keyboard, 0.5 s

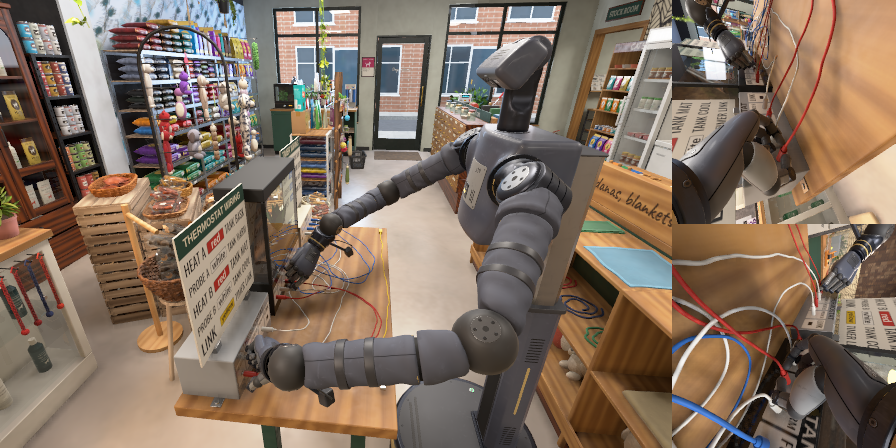R -144 601 884, -65 74 13, -11 8 -99, 6, tips 19 32 106, 19 61 108, 6 45 63, -10 43 56, -22 42 51. L -183 603 531, -66 75 8, -12 0 -99, 7, tips 18 -31 107, 18 -62 108, 6 -44 74, -10 -40 66, -21 -39 59. Base. Camera 1526, 0 41 91, 100 0 0

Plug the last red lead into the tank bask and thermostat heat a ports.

R> x6 thumb -3 1 0 index -1 -5 -1 middle 0 -2 12 ring 0 -3 10 little 1 -3 9 L> x5 thumb -1 -1 -1 index 0 5 -1
